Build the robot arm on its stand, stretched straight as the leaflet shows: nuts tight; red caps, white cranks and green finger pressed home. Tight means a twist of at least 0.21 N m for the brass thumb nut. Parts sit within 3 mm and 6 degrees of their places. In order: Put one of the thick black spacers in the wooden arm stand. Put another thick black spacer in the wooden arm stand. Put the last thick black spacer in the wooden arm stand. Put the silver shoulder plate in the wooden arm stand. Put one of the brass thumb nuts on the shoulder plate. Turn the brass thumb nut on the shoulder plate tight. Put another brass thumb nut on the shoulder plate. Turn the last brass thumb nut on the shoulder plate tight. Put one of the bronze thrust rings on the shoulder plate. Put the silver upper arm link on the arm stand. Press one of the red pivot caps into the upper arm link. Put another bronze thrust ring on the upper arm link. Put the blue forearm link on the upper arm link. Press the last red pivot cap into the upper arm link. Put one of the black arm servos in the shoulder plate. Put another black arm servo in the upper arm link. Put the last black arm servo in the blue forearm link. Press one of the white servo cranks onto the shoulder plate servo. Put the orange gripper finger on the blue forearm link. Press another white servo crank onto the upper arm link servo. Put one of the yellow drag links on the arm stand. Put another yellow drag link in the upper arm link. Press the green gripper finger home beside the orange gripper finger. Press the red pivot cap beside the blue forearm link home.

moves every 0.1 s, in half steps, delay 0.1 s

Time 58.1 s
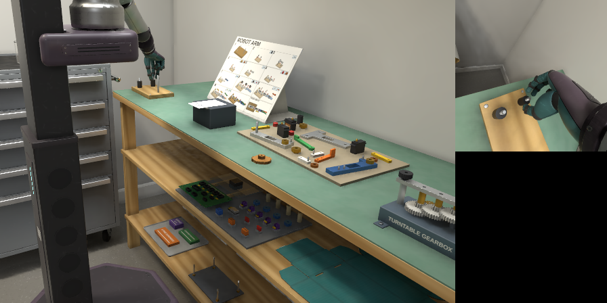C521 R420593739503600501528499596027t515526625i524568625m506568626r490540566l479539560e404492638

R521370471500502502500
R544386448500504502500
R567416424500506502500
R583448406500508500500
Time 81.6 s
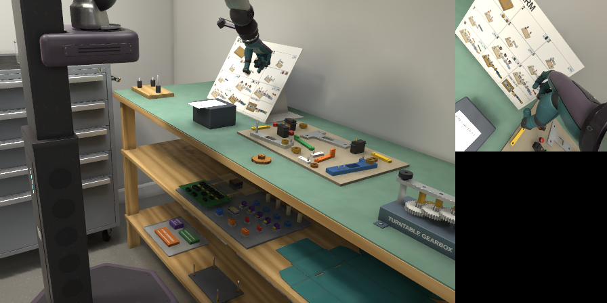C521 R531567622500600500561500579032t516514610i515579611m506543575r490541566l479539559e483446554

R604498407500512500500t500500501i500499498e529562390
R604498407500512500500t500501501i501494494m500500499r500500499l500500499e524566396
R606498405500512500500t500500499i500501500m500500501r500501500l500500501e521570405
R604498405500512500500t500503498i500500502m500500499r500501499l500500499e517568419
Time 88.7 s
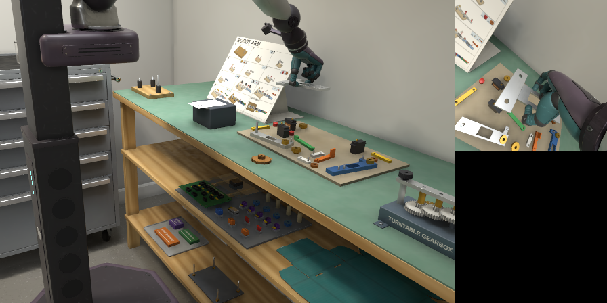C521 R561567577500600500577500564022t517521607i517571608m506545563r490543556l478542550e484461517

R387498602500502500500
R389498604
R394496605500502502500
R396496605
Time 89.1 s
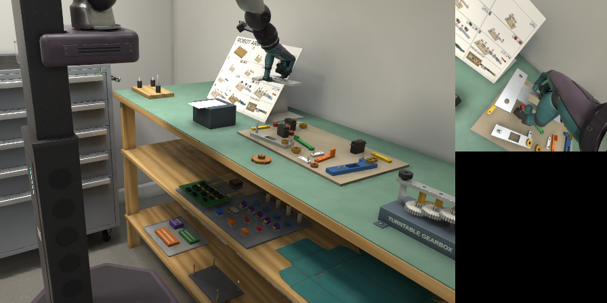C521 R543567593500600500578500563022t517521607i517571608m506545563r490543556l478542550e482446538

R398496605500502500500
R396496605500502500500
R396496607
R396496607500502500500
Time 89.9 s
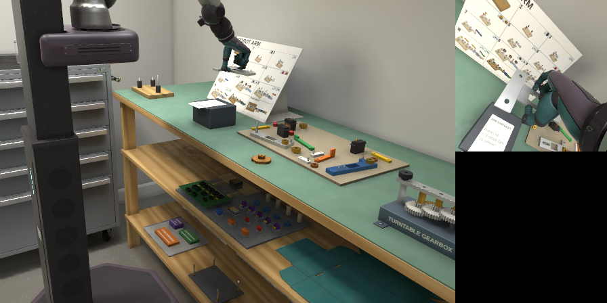C521 R510567628499600501579500561022t517521607i517571608m506545563r490543556l478542550e461435586

R396498607
R396498607
R396496607500502500500
R396496607
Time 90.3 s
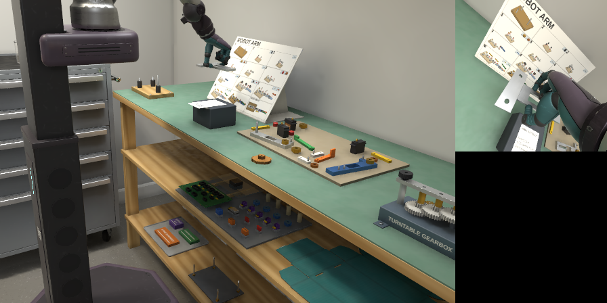C521 R493567646499600501580500560022t517521607i517571608m506545563r490543556l478542550e443436603

R396498607
R396498609
R396498607500502498500
R396496607
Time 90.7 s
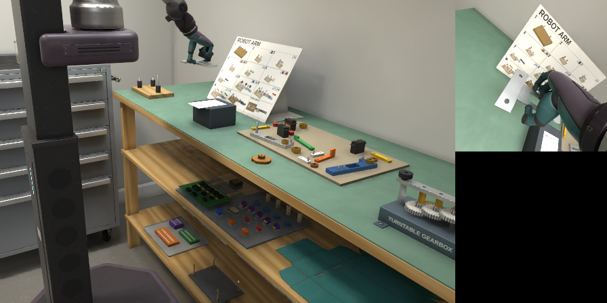C521 R477567664499600501580501559022t517521607i517571608m506545563r490543556l478542550e419441615

R394496607
R396496609
R396496607502502500500
R396496607
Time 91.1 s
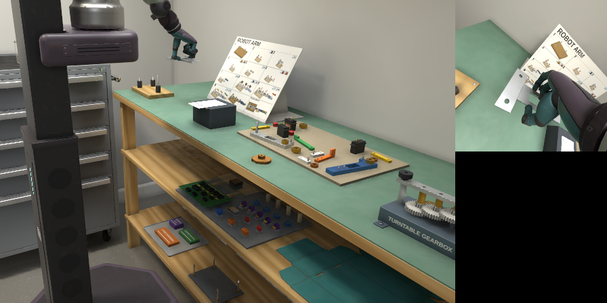C521 R460567682499600500581500559022t517521607i517571608m506545563r490543556l478542550e393453621

R396496605
R396498605
R398498605
R398500605500502500500
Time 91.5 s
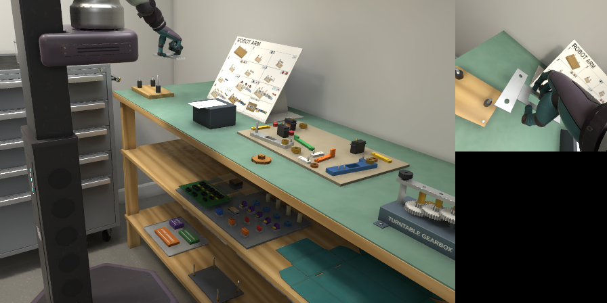C521 R444567700499600501582500558022t517521607i517571608m506545563r490543556l478542550e376467623

R398506605
R403518600502502500500
R419552582502502500500
R441584559
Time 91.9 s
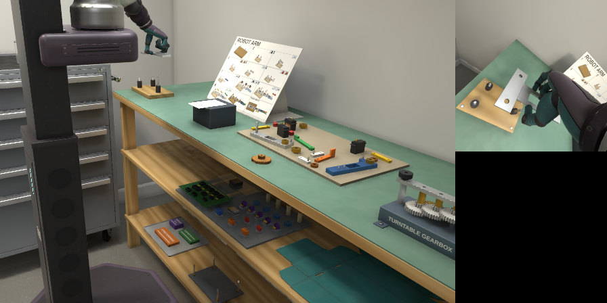C521 R427568717499600501582500557022t517521607i517571608m506545563r490543556l478542550e371482625

R468598532
R486592514
R494562501
hold
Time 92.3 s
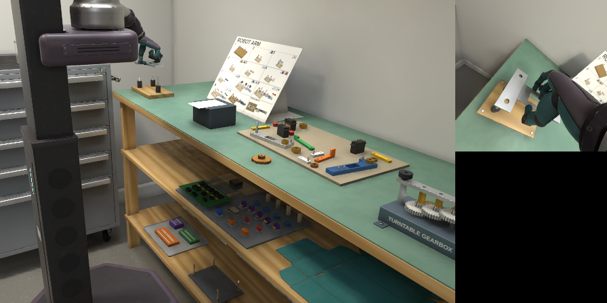C521 R420582725500600501583500556022t517521607i517571608m506545563r490543556l478542550e373496628

hold
hold
hold
hold
hold
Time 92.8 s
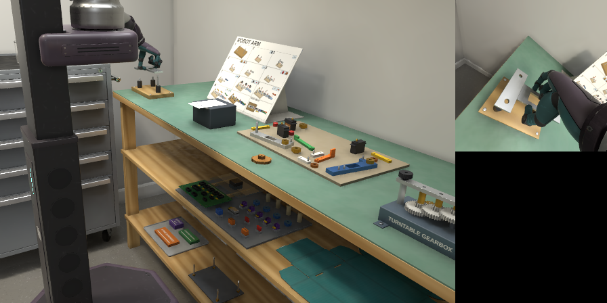C521 R419586725499600501583500556022t517521607i517571608m506545563r490543556l478542550e373499629

R502496496
R504496496
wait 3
R501502494500500502500
R501506494503500506500
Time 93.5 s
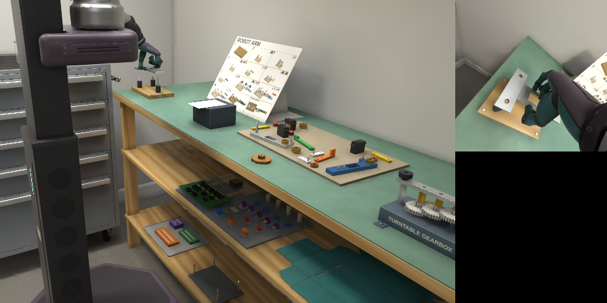C521 R420586725499600501583500556022t517521607i517571608m506545563r490543556l478542550e373499629

R501508494
R502506496
hold
hold
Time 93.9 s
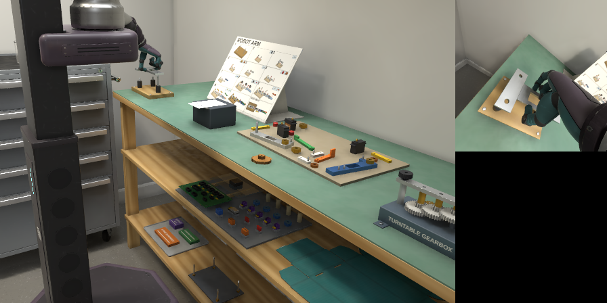C521 R420588725497600502583501556022t517521607i517571608m506545563r490543556l478542550e374499629

hold
hold
R498498498
hold
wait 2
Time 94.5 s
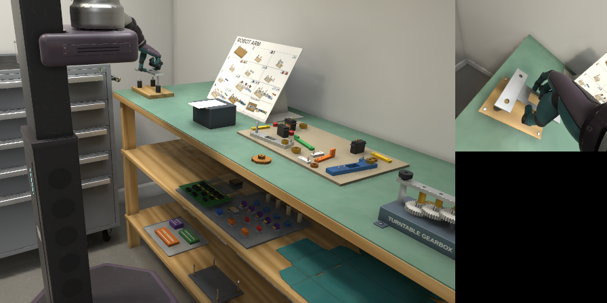C521 R420588725497600502583501556022t517521607i517571608m506545563r490543556l478542550e374499629

R502500498
hold
R502504496
R500504496
R500506496
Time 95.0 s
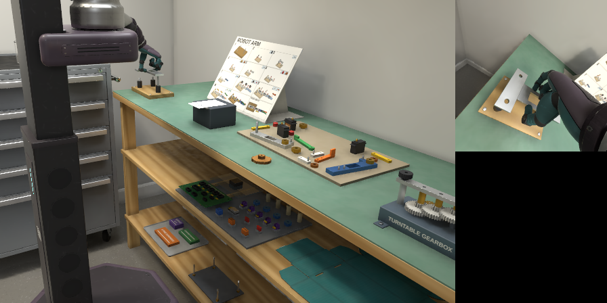C521 R420589725497600502583501556022t517521607i517571608m506545563r490543556l478542550e374499629

R500506498
R500504498
hold
R500498496
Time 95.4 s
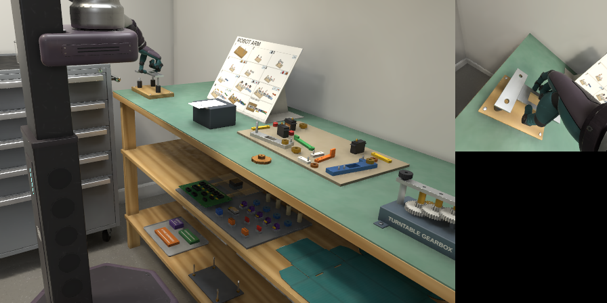C521 R420590725497600502583501556022t517521607i517571608m506545563r490543556l478542550e374500629

hold
Rt501515494i502486495
hold
R500500498500498502500
R500506498
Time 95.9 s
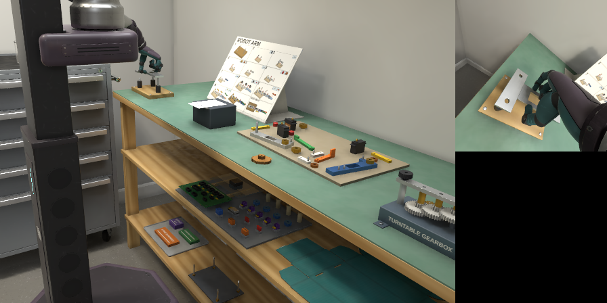C521 R420590725497600502583501556022t517521607i517571608m506545563r490543556l478542550e374500629

R502512498
R500520496
R500522496
R500520498
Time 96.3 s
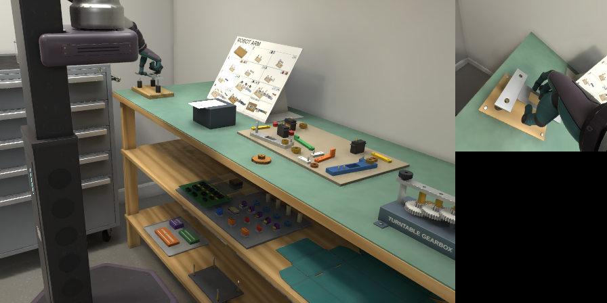C521 R420593725496600502582502557022t517521607i517571608m506545563r490543556l478542550e375501630

R500514498
hold
hold
hold
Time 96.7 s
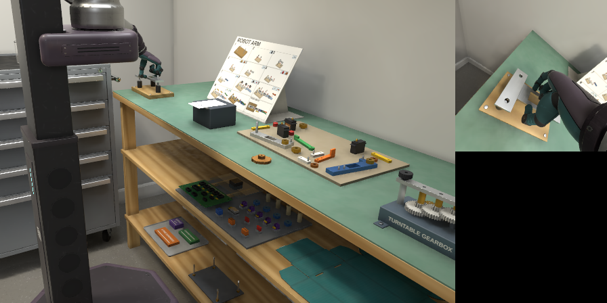C521 R420596725496600502582502557022t517521607i517571608m506545563r490543556l478542550e376504630

hold
R500498496502500498500
R500500496504500496500
R500502496
R500504496
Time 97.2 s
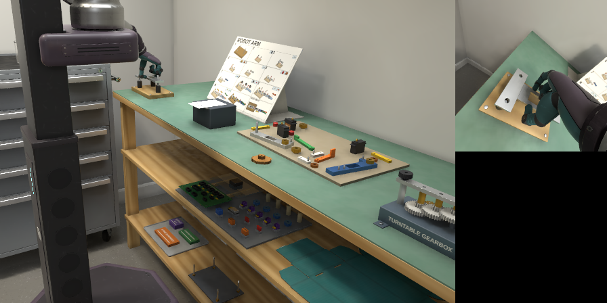C521 R420596725497600503582501557022t517521607i517571608m506545563r490543556l478542550e375504630

R502508496
R500510496
R500514498
R500514498
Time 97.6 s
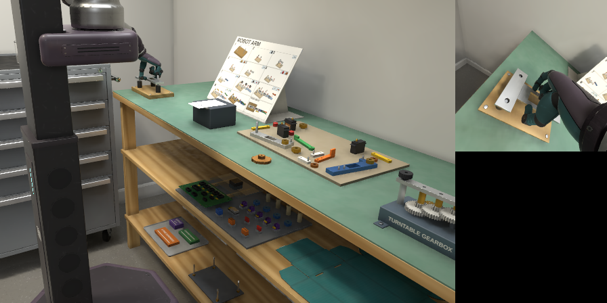C521 R420598725498600504582500557022t517521607i517571608m506545563r490543556l478542550e375506629

R500512498
R500508498
hold
hold
